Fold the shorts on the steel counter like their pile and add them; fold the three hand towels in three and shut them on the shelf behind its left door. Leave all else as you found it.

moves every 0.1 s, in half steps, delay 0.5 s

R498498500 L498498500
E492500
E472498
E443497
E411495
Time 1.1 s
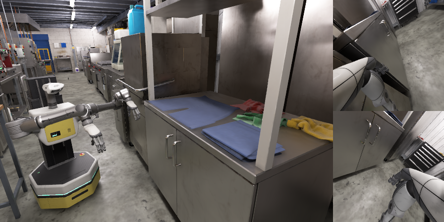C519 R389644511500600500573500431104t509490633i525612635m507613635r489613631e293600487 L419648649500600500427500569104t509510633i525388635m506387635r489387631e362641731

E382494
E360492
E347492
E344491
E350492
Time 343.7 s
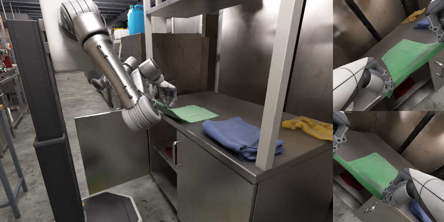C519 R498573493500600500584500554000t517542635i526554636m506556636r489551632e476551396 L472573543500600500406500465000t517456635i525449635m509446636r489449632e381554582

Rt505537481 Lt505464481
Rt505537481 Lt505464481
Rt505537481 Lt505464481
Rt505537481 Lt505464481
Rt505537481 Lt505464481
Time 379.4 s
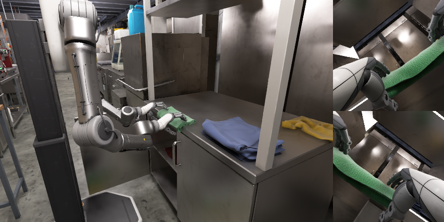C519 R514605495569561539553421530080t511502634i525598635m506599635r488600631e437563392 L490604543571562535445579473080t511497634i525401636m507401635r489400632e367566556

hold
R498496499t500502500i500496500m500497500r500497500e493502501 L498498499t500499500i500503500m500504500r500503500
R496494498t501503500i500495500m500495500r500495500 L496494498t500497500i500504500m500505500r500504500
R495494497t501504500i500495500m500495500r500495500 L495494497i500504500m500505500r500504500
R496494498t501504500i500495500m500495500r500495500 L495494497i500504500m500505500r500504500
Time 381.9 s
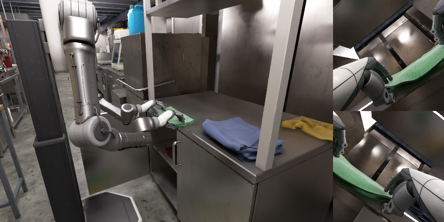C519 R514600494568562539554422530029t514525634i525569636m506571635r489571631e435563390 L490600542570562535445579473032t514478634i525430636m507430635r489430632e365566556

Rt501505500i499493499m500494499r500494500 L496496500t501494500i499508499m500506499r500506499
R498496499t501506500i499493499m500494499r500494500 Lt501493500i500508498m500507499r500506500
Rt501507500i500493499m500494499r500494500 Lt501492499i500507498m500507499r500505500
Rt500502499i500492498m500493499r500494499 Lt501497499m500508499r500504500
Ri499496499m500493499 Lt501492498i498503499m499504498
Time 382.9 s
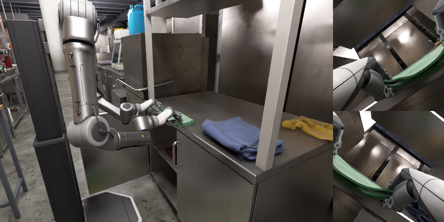C519 R513598494568562539554422530010t515531635i526557636m506558637r489554632e433563390 L489599542570562535445579473009t515469636i526444636m507442637r489446632e364565556

Rt505538483i491481491 Lt505460482
Rt505539483i493479490m499486493 Lt505460482m497516492
Rt505539483 Lt505460482
Rt505539483i494478489 Lt505460482
R500500500500500500500t505539483 L500500500500498500500t505460482i494522489m503514493
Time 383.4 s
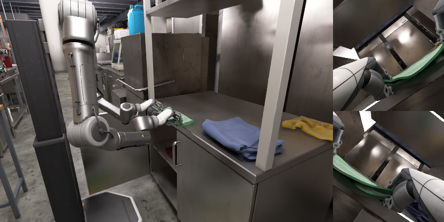C519 R513598494568562539554421530005t516535635i529553635m506558636r489553632e433563390 L489598542571562535445579473005t516465635i527446636m508441637r489447632e364565556

Rt505539483 Lt505460482
Rt505538483 Lt505460482
Rt505538483 Lt505461482
Rt505538483 Lt505461482
R499492502498500504500t505538483 L499492502498500504500t505461482m498515493
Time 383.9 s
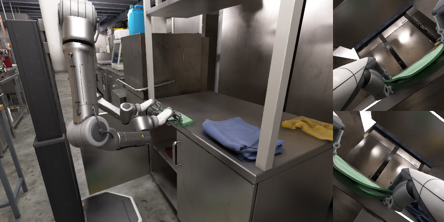C519 R513598494568562539554421530005t516535635i525555636m504558637r489553631e434563390 L489598542571562535445579473004t516464635i525445636m502443636r489448632e364565556

R500476504496500509500t505538483 L500474504496500509500t505461482
R500464509491500513500t505538483 L499462506494500513500t505461482
R496458512491502513500t505538483 L496458512492500516500t505460482
R494458517491502513500t505538483 L496460518492500516500t505460482
R494460521492502516500t505538483 L495462524492500516500t505460482
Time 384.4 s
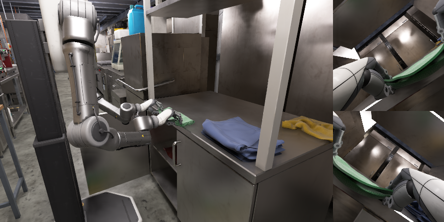C519 R513598494568562539554422531005t516536635i526555636m504558637r489553631e434563390 L489598542570562536445579472004t516464635i526445636m508443637r489447632e365565556

R494464526492500516500t505538482e495510538 L494464526491500518500t505460481i493522489
R494466526489500517500t505539482e530506520 L495466529491500518500t505459481
R496468527487502516500t505539482e544506520 L496466525494500517500t505459481
R493468528488502519500t505539482e546506525 L494464526494498517500t505459482
R491474522490500515500t505539482e538504523 L492472521493498514500t505459481
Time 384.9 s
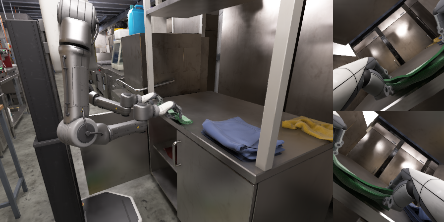C519 R512589497559573534564432536005t516536635i526555636m504557636r489552631e421566397 L488590545561573531435568467004t516464635i526446636m510443637r489447632e360566553

R493484510t505539482e518502513 L495486511496500509500t505459481
Rt505539482 L497494501t505459481
Rt505539482 L499496497502500501500t505459481
Rt505539482 L499498497t505459481
R498500499499500502500t505539482 Lt505459481
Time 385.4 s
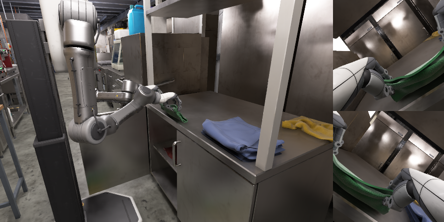C519 R511581504546584527574446542004t516535635i525555636m504557636r489552631e426568405 L487581553548584524425554462004t516465635i526446636m510444637r489448632e360565556

Rt505539482 Lt505459481
Rt505539482 L498500499t505459481
Rt505539482 Lt505459481
Rt505539482 Lt505459481
Rt505539482 Lt505459481
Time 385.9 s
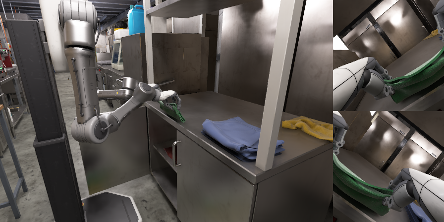C519 R510580505545586526574448543004t516535635i525555636m504557636r489552631e428568406 L486580553546586524424552461004t516465635i526446636m509444637r489448632e361564558

Rt505539482 Lt505459481
Rt505539482 Lt505459481
Rt505539482 Lt505459481 B494497506
Rt505539482 Lt505459481 B482492518
R496496496t505539482 Lt505459481 B469485531
Rt505539482 Lt506459481 B458480542
Rt505539482 Lt506459481 B451476549
Rt505539482 Lt506459481 B447474553
